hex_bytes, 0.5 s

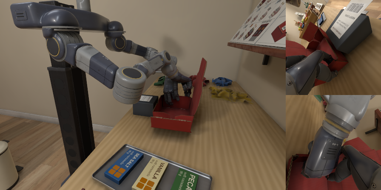R 208 291 780, 21 96 -18, 78 -5 63, 60, tips 15 9 125, 24 85 125, 6 83 125, -10 40 66, -22 39 60. L 155 343 822, 26 97 5, 31 -13 94, 9, tips 14 -34 124, 23 -59 124, 6 -58 124, -10 -44 56, -22 -42 51. Base. Camera 378, 0 34 94, 100 1 0

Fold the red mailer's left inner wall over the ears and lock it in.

7C480D72D8008008006938008008007F57F27F98028118038008008008008008007FB801805800800800FFF80C8087FA8008008008008008007FE806811800800800800800800
